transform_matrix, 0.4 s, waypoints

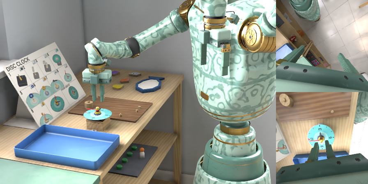R 531 -217 127, 1 0 -100, -81 59 -1, 22. L 335 339 394, 0 0 -100, 0 100 0, 110. Base. Camera 1063 1480 825, -36 -86 -36, -92 40 -3
right matrix: -0.589 -0.808 0.009 0.531 -0.808 0.589 -0.001 -0.217 -0.004 -0.008 -1.000 0.127; gripper: 0.022
left matrix: -1.000 0.000 0.001 0.335 0.000 1.000 0.001 0.339 -0.001 0.001 -1.000 0.394; gripper: 0.110
base: 0.000 0.000 0.000

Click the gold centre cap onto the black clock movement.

right matrix: -0.589 -0.808 0.005 0.477 -0.808 0.589 -0.001 -0.218 -0.002 -0.005 -1.000 0.178; gripper: 0.060
